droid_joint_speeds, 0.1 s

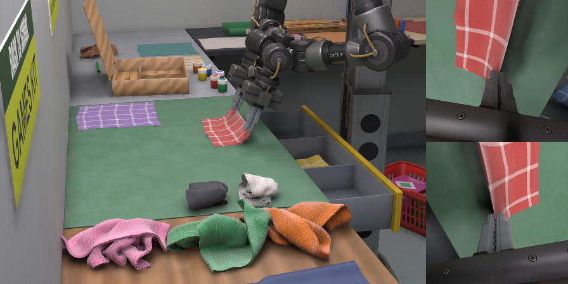R joints 17 0 -98 91 63 -84 -65, 291 56 842, 36 6 -93, 91 16 37, 2. L joints -28 19 -33 120 42 -66 -85, 260 251 842, 36 7 -93, -92 -16 -37, 2. Torso joints 933. Base. Camera 351 2005 1437, 1 -94 -34, -100 0 -1

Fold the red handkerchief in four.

[-0.12, -0.03, -0.21, -0.11, 0.43, 0.24, -0.22, 1.00, -0.19, 0.04, -0.01, -0.08, -0.19, 0.36, 0.26, 1.00, -0.003, 0.000, 0.000, 0.00]
